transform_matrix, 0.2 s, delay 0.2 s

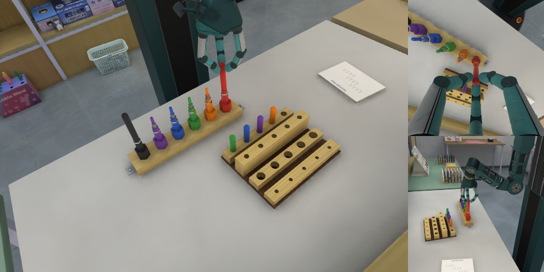R 327 -101 171, 1 0 -100, 6 100 0, 13, tips 0 -16 152, 13 8 151, -12 7 152. Camera 746 -411 546, -56 31 -77, 59 80 -11
matrix: -0.998 0.060 0.005 0.327 0.060 0.998 0.001 -0.101 -0.005 0.001 -1.000 0.171; gripper: 0.013; thumb: 0.000 -0.016 0.152; index: 0.013 0.008 0.151; middle: -0.012 0.007 0.152

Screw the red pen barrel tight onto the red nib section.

matrix: -0.981 -0.194 0.004 0.327 -0.194 0.981 0.002 -0.101 -0.004 0.001 -1.000 0.171; gripper: 0.019; thumb: 0.000 -0.018 0.152; index: 0.015 0.009 0.152; middle: -0.016 0.009 0.152
